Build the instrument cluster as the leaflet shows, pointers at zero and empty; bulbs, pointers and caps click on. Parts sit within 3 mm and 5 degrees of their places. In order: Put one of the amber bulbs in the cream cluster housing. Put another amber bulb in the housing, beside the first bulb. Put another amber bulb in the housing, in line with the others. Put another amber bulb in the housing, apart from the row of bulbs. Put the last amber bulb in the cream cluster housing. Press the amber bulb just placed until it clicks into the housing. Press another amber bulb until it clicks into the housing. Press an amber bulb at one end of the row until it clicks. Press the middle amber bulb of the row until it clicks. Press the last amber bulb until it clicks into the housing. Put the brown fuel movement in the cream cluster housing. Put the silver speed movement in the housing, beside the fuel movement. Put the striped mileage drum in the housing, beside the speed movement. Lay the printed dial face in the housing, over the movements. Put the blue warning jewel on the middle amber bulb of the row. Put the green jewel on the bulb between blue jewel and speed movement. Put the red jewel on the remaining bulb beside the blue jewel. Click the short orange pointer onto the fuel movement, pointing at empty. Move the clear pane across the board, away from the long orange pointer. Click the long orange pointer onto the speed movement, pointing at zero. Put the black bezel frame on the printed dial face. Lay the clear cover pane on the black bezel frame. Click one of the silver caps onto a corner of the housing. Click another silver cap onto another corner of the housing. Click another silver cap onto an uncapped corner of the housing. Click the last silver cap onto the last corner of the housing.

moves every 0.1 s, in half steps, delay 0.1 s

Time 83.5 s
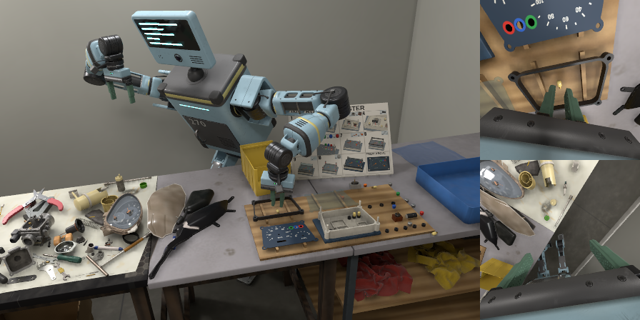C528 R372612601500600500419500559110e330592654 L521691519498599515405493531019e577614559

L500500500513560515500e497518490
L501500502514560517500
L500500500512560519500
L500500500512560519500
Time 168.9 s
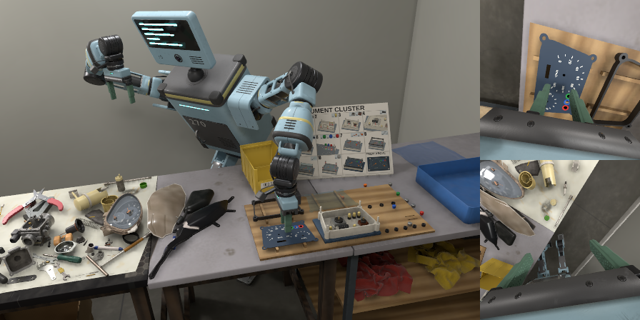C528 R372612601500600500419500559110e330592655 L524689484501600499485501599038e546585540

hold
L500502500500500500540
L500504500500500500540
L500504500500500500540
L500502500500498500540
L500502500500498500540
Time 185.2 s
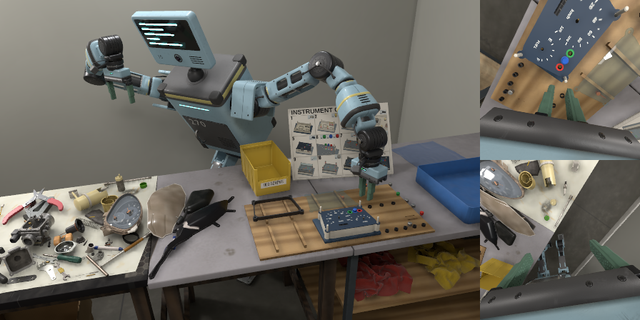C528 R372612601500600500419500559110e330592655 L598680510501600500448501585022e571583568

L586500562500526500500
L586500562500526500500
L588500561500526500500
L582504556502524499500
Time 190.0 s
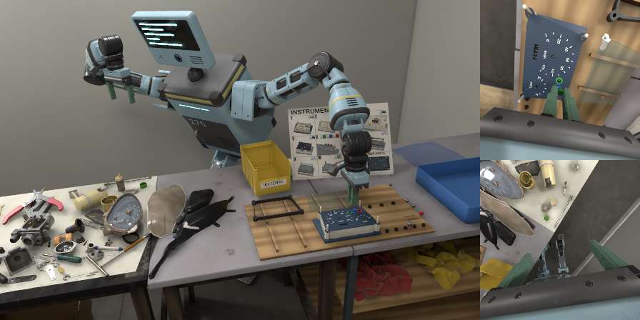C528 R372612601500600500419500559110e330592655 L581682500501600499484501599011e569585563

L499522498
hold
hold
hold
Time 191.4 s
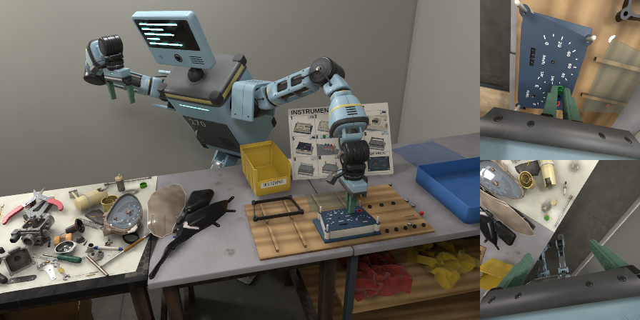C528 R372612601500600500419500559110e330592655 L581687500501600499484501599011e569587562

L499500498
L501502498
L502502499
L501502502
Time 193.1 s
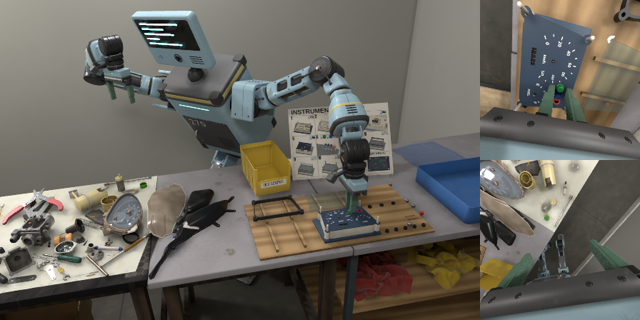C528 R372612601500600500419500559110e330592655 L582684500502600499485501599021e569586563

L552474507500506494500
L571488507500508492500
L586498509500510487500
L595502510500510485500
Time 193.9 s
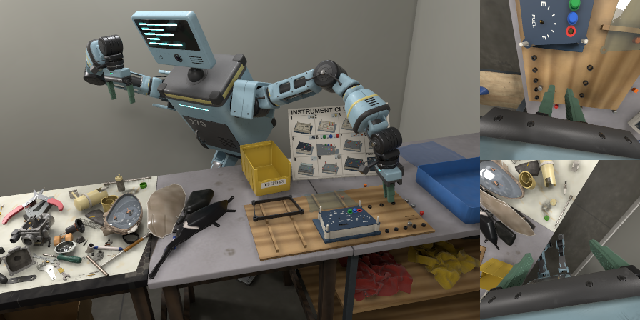C528 R372612601500600500419500559110e330592655 L616680504517598498498503600021e573591565

L598502512502512485500
L595504510502510487500
L584516508500508487500
L569530508501508489500
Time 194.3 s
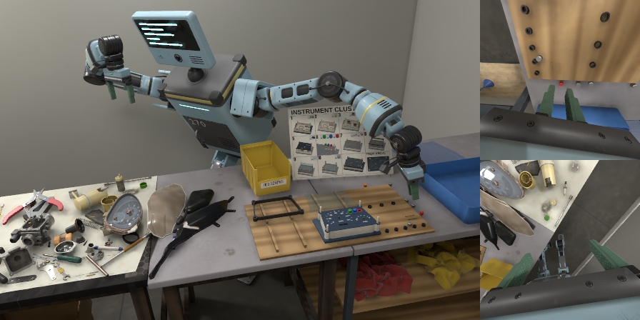C528 R372612601500600500419500559110e330592655 L638681507526596497506502600021e576600564

L548548506501506491500
L528556502
L513546500
L504530499
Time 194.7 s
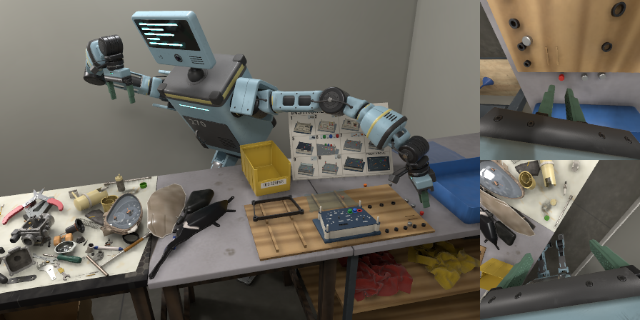C528 R372612601500600500419500559110e330592655 L647691508531595496509501600021e578612560

L500514500
hold
hold
hold
hold
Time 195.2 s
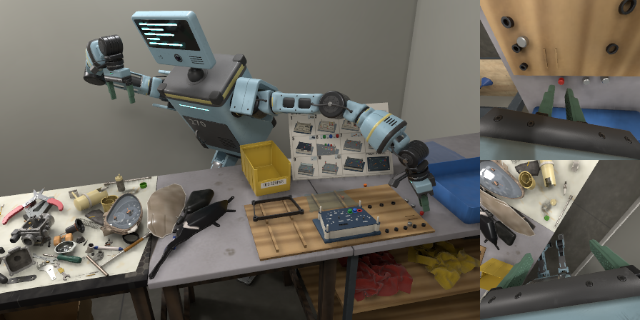C528 R372612601500600500419500559110e330592655 L647694508531595496509501600021e577615559

L498512501
L498522501
L498524499500502500500
L499516498
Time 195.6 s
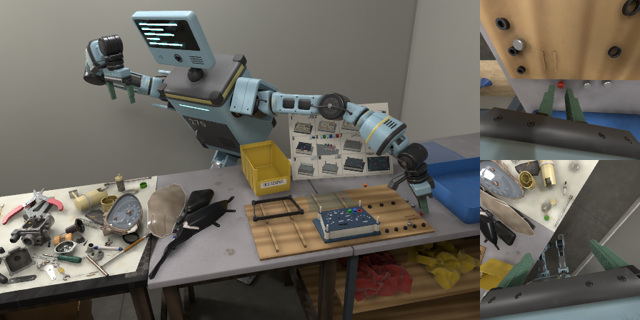C528 R372612601500600500419500559110e330592655 L647697508531595496510501600021e577617558

L500510500
hold
L500502500
hold
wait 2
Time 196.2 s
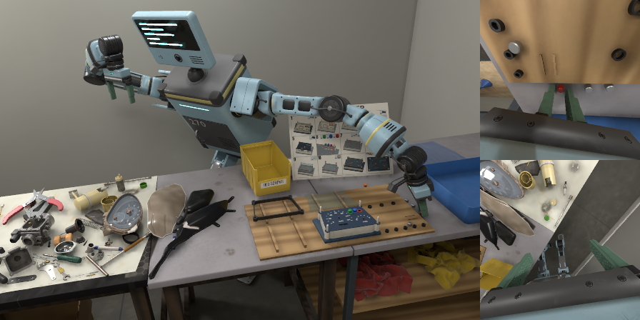C528 R372612601500600500419500559110e330592655 L647699507531595496510501599021e577618558

L500500500500500500479
hold
hold
hold
hold
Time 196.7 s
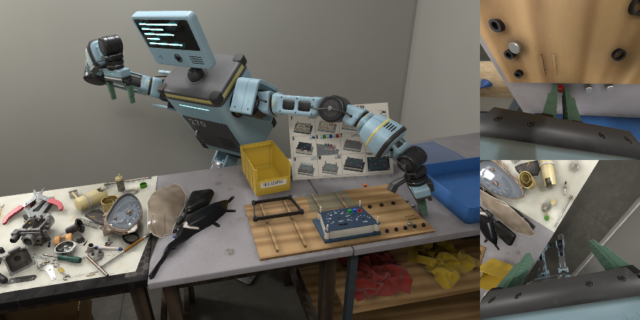C528 R372612601500600500419500559110e330592655 L647699507531595496510501599011e577618558

hold
L500494500
L500484500
L492466500
L477446499
L459432496
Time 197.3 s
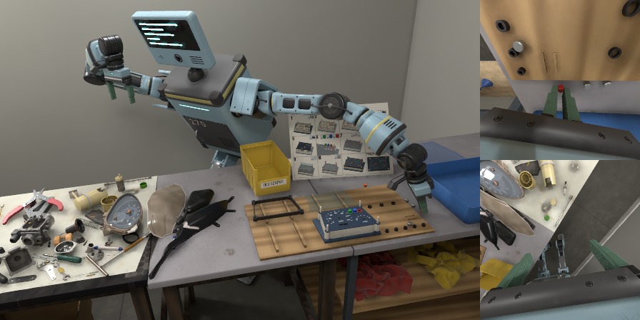C528 R372612601500600500419500559110e330592655 L646695507531595496510501599011e577615559

L435428493
L417440490
L407462489
L400482489
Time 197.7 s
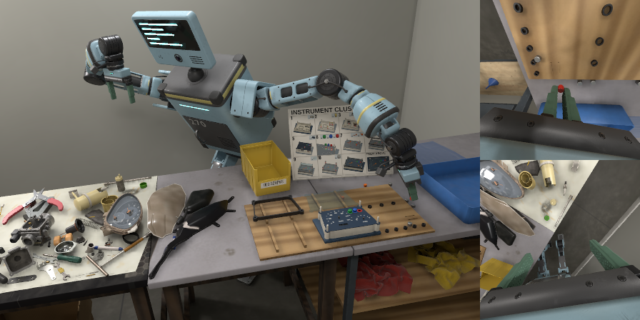C528 R372612601500600500419500559110e330592654 L633680506532595496510501599011e575595564

L398494489
L401500491
L403500490
L409502488
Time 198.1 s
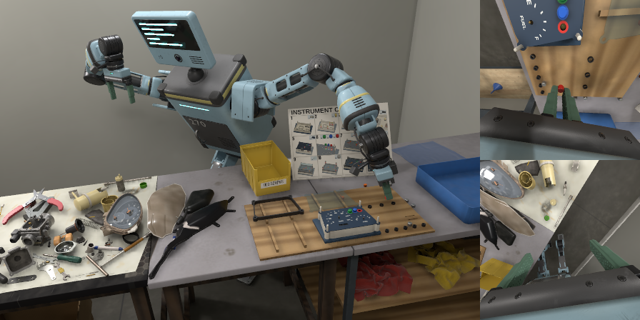C528 R372612601500600500419500559110e330592654 L610678503532595496511501599011e567583563

L420502491
L440510495
L463522497
L480530498
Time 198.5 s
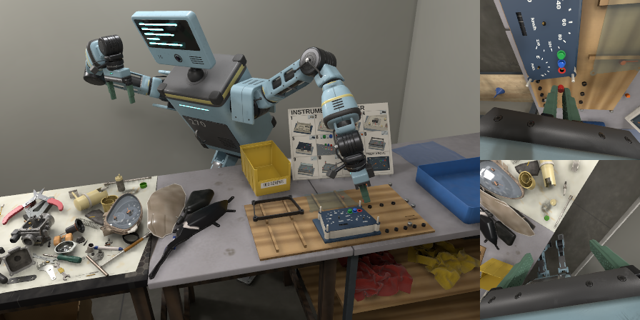C528 R372612601500600500419500559110e330592655 L593679501532595496511501599011e561577560

L493528498
L499520498
hold
hold
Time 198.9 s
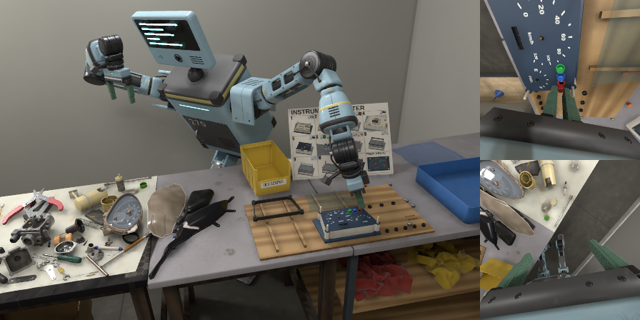C528 R372612601500600500419500559110e330592655 L590685501531595496511501599011e560580557

hold
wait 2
L500504500
L500508500
L502508499
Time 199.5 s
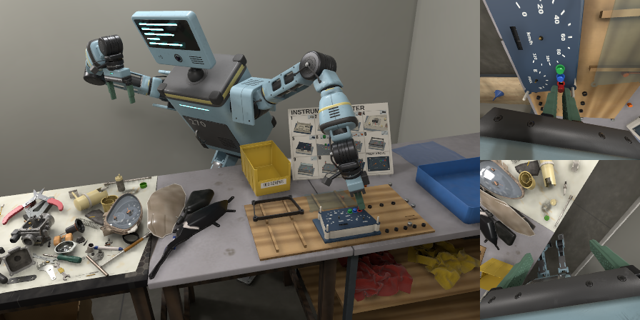C528 R372612601500600500419500559110e330592655 L590685501531595496511501599011e561580557

L502506499
hold
L498502501
hold
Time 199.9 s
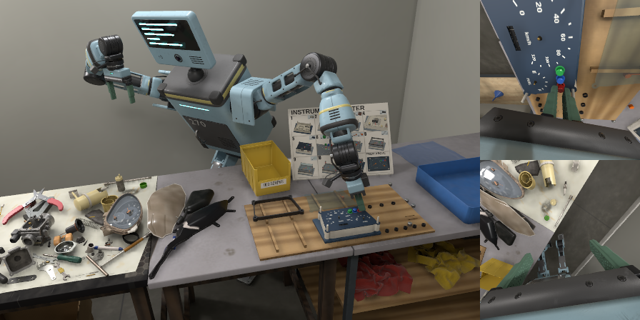C528 R372612601500600500419500559110e330592655 L591686501531595496511501599011e561581556

L498502499
hold
L501500498
L502500499
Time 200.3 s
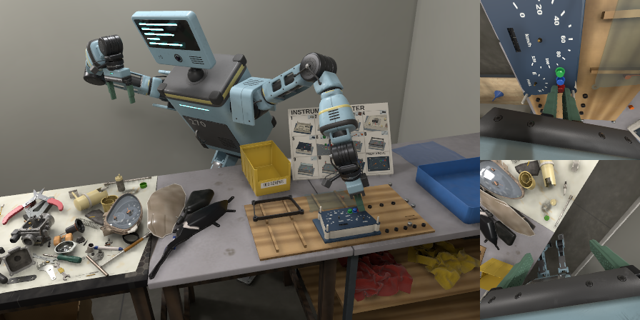C528 R372612601500600500419500559110e330592655 L590687501531595496511501599011e561581556

L502502501
hold
L500504500
hold
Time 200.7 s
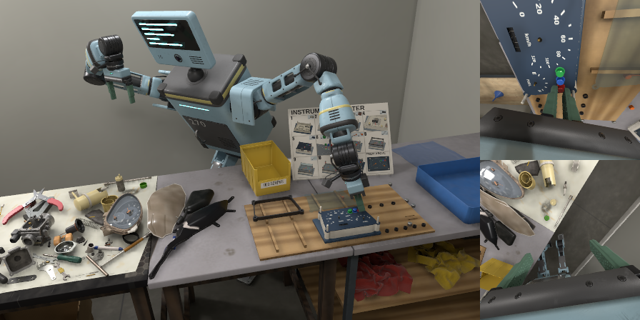C528 R372612601500600500419500559110e330592655 L590687501531595496511501599011e561581556

hold
hold
L500500500500500500510
L500500500500500500508
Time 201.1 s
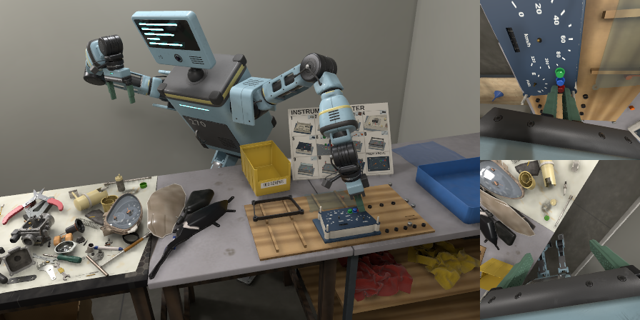C528 R372612601500600500419500559110e330592655 L590687501531595496511501599011e561581556

hold
hold
L500498500
L500488500
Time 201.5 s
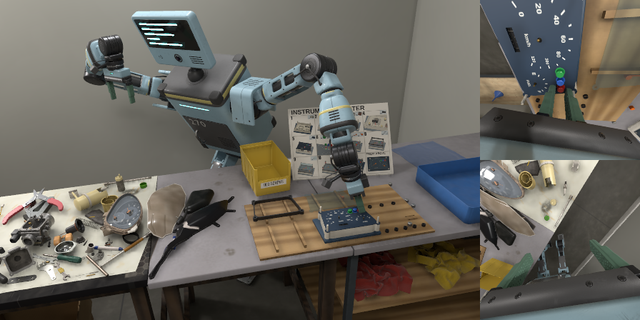C528 R372612601500600500419500559110e330592655 L590687501531595496511501599019e561581556

L501476502500498500500
L502460506500496500500
L505450511499492502500
L510460526494480506500
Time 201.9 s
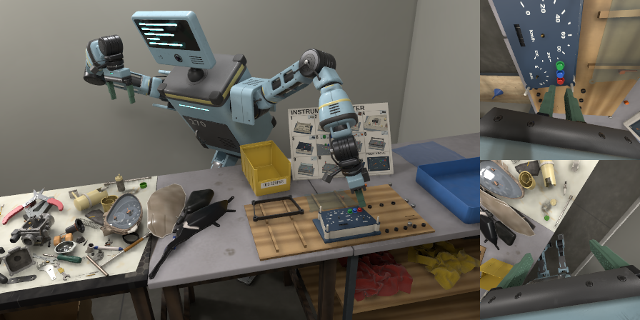C528 R372612601500600500419500559110e330592655 L591681502531595496508501600019e560578558

L515476543490466507500
L522490558488452510500
L526498570487444512500
L527502575488440514500
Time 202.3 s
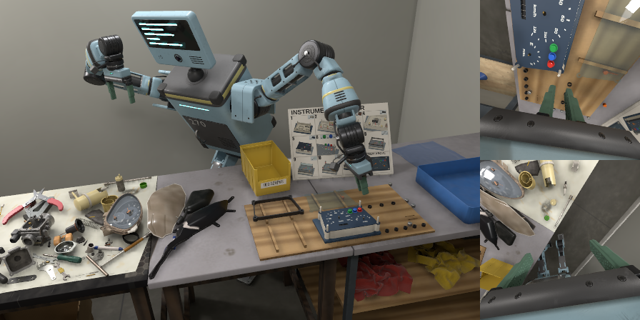C528 R372612601500600500419500559110e330592655 L595676514525597497473510596019e561571569

L528500577490438514500
L528500577491438513500
L527500575491438513500
L529500575493436512500
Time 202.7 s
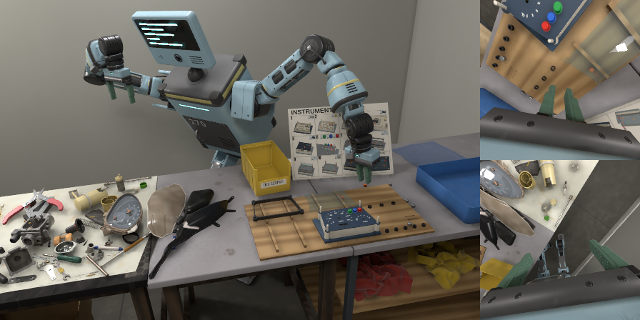C528 R372612601500600500419500559110e330592655 L602676531515599498431512571019e564569579

L528500577495438512500
L528504577495438512500
L527512575497438511500
L525530568499444511500
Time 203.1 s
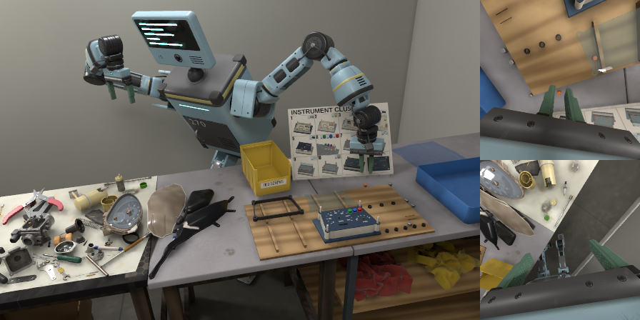C528 R372612601500600500419500559110e330592655 L607677546507600499407507536019e566568586

L521552556499454509500
L516566539500468506500
L510570524501480504500
L504554511
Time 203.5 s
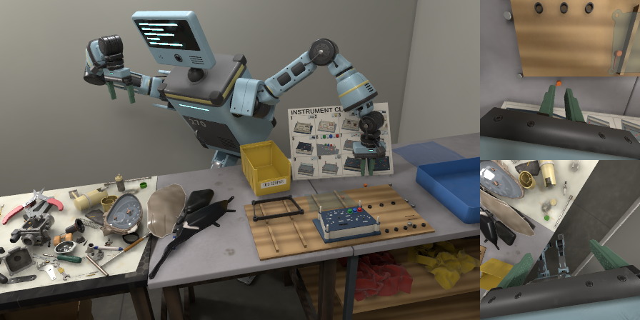C528 R372612601500600500419500559110e330592655 L612689557500600500400500505019e572574589

L501532502
L500514500
hold
hold
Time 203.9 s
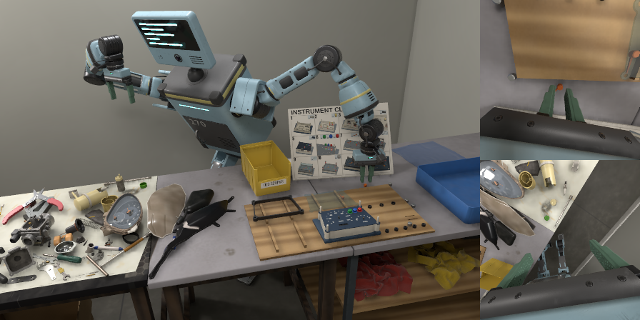C528 R372612601500600500419500559110e330592655 L612695558500600500400500503019e575579586

hold
L500500500500498500500
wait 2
L500512500
L498522501
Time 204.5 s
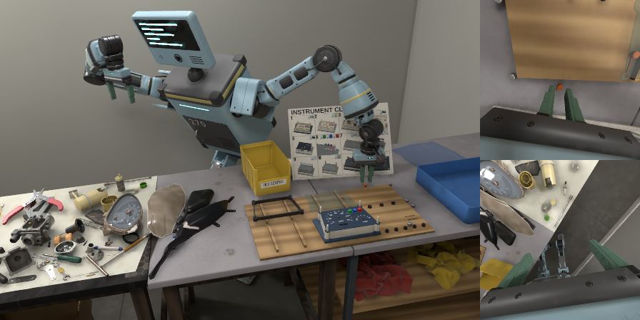C528 R372612601500600500419500559110e330592655 L612696558500600500400500502019e575580586

L498522501
L501516502
L500510500
L500506500
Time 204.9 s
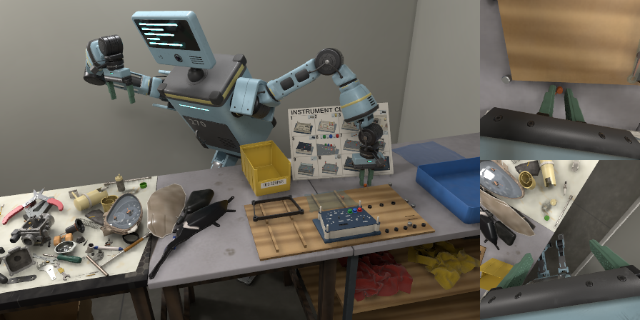C528 R372612601500600500419500559110e330592655 L612700558500600500400500502019e576582585

hold
hold
hold
L500500500500498500481
hold
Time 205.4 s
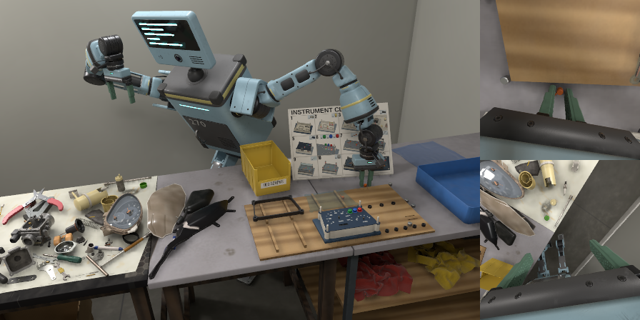C528 R372612601500600500419500559110e330592655 L612701558500600500400500502019e577583585

hold
hold
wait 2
L499494498
L499482498
